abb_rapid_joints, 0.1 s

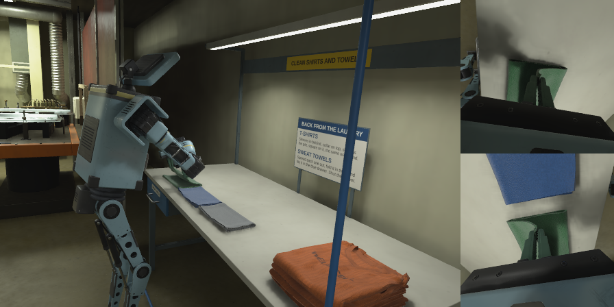R joints 59 5 -71 98 -147 101 173, 404 42 879, 25 3 -97, -96 14 -25, 5. L joints 71 60 -81 115 -123 71 -39, 431 285 880, 25 -4 -97, 96 -13 25, 6. Torso joints 498. Base. Camera -528 -1572 1404, 60 77 -20, 79 -61 6
T_ROB_R: MoveAbsJ [58.8,5.3,-70.9,97.6,-147.0,100.5,173.0], vmax, fine, tool0;
T_ROB_R: g_MoveTo 5.5;
T_ROB_L: MoveAbsJ [70.9,59.9,-80.9,114.9,-123.0,70.6,-39.0], vmax, fine, tool0;
T_ROB_L: g_MoveTo 5.9;
Set_torso [498.4];
Set_base [0.0,0.0,0.0];

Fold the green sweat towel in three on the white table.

T_ROB_R: MoveAbsJ [58.2,5.2,-71.2,97.7,-148.2,100.6,173.0], vmax, fine, tool0;
T_ROB_R: g_MoveTo 6.7;
T_ROB_L: MoveAbsJ [70.4,60.3,-81.1,115.2,-123.7,70.0,-38.8], vmax, fine, tool0;
T_ROB_L: g_MoveTo 7.2;
Set_base [0.0,0.1,0.0];
